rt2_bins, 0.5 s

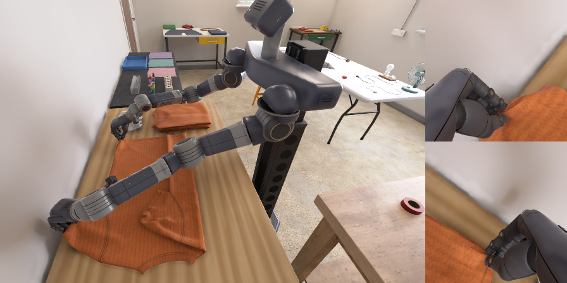R 679 -225 845, 18 0 -98, 98 0 18, 0, tips 15 36 125, 22 49 125, 4 48 126, -12 47 122, -28 49 109. L 767 241 863, 26 -12 -96, -87 40 -29, 0, tips 15 -37 125, 25 -49 125, 3 -48 126, -12 -47 121, -28 -49 109. Base. Camera 411 699 1507, -20 -76 -62, -97 22 4

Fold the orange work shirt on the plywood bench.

0 113 129 146 128 114 128 255 128 128 128 128 128 128 128 128 128 128 128 128 128 128 128 97 128 166 123 121 134 255 128 128 128 128 128 128 128 128 128 128 128 128 128 128 128 128 128 128
